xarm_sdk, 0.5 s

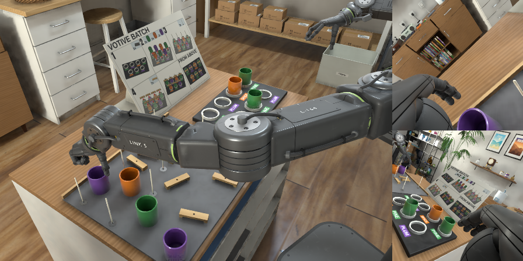R 520 -255 187, -3 44 -90, 59 73 34, 81, tips 13 -10 103, 18 89 104, 3 90 105, -11 90 102, -24 88 86. L 487 678 93, 0 0 -100, -93 -36 0, 70, tips 12 2 105, 20 -80 106, 5 -80 105, -8 -34 55, -18 -33 50. Base. Camera -129 807 662, 63 -46 -62, -59 -81 1
right.set_servo_cartesian([519.6, -255.5, 187.0, 159.3, -16.4, 147.2])
right.set_gripper_position(850)
right.move_thumb(12.5, -10.4, 103.3)
right.move_index(17.7, 89.0, 104.3)
right.move_middle(3.3, 89.6, 105.3)
right.move_ring(-10.5, 89.9, 102.2)
right.move_little(-23.6, 87.9, 85.8)
left.set_servo_cartesian([487.3, 677.7, 92.9, -179.8, 0.1, -69.1])
left.set_gripper_position(736)
left.move_thumb(12.1, 2.3, 104.6)
left.move_index(20.3, -80.1, 105.7)
left.move_middle(5.3, -80.1, 105.4)
left.move_ring(-8.1, -33.9, 55.2)
left.move_little(-17.7, -32.9, 49.8)
base.move(0.0, 0.0, 0.0)

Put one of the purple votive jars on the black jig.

right.move_index(17.8, 89.0, 104.3)
left.set_servo_cartesian([487.1, 678.1, 58.4, -179.8, 0.1, -69.1])
left.set_gripper_position(561)
left.move_thumb(12.3, -6.0, 104.7)
left.move_index(20.2, -73.2, 105.7)
left.move_middle(5.2, -69.7, 105.4)
left.move_ring(-8.2, -33.5, 55.6)
left.move_little(-18.4, -33.7, 49.3)
base.move(-0.1, 0.1, 0.0)
